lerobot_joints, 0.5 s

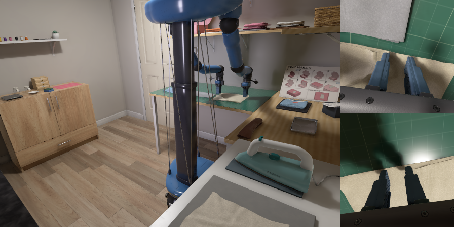R joints -5 30 52 0 -87 -88, 583 -168 833, -9 0 -100, -99 -6 9, 28. L joints -14 29 55 1 -88 -73, 563 91 834, -9 0 -100, 99 5 -9, 28. Torso joints 766. Base. Camera -1204 -821 1380, 70 62 -36, 65 -76 -6
{"right_j1.pos": -5.3, "right_j2.pos": 30.3, "right_j3.pos": 51.9, "right_j4.pos": 0.4, "right_j5.pos": -87.3, "right_j6.pos": -87.9, "right_grip.pos": 30, "left_j1.pos": -13.9, "left_j2.pos": 28.6, "left_j3.pos": 54.9, "left_j4.pos": 1.4, "left_j5.pos": -88.4, "left_j6.pos": -73.1, "left_grip.pos": 30, "t1.pos": 766.4, "forward.pos": 0.0, "left.pos": 0.0, "turn_left.pos": 0.0}

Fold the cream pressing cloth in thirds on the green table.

{"right_j1.pos": -5.9, "right_j2.pos": 27.4, "right_j3.pos": 60.0, "right_j4.pos": -0.6, "right_j5.pos": -76.3, "right_j6.pos": -87.0, "right_grip.pos": 32, "left_j1.pos": -14.7, "left_j2.pos": 26.4, "left_j3.pos": 61.8, "left_j4.pos": -3.5, "left_j5.pos": -77.5, "left_j6.pos": -71.9, "left_grip.pos": 34, "t1.pos": 766.4, "forward.pos": -0.2, "left.pos": 0.0, "turn_left.pos": 0.0}
